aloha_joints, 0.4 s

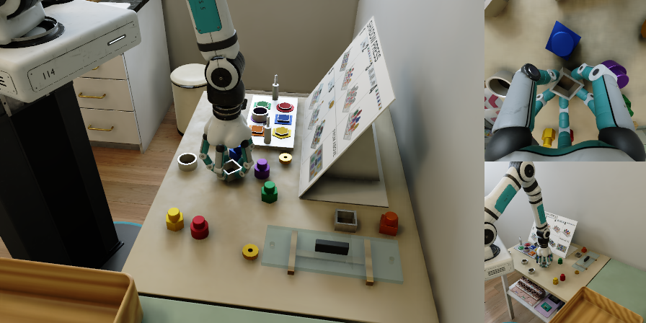R joints -21 44 123 1 13 63, 434 146 803, 0 0 -100, 72 -69 -1, 38, tips 0 -28 146, 29 -9 147, 15 22 146, -17 19 146, -26 -6 145. Torso joints 745. Base. Camera 834 -488 1418, -39 68 -62, 87 49 -1
[-0.367, 0.761, 2.155, 0.025, 0.226, 1.106, 0.24, 0.000, -0.028, 0.146, 0.029, -0.009, 0.147, 0.015, 0.022, 0.146, -0.017, 0.019, 0.146, -0.026, -0.006, 0.145, 0.745, 0.000, 0.000, 0.000]

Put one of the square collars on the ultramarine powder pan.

[-0.378, 0.674, 2.183, 0.018, 0.284, 1.151, 0.14, 0.000, -0.018, 0.141, 0.012, -0.004, 0.139, 0.008, 0.009, 0.140, -0.005, 0.013, 0.141, -0.015, -0.009, 0.141, 0.745, 0.000, 0.000, 0.000]
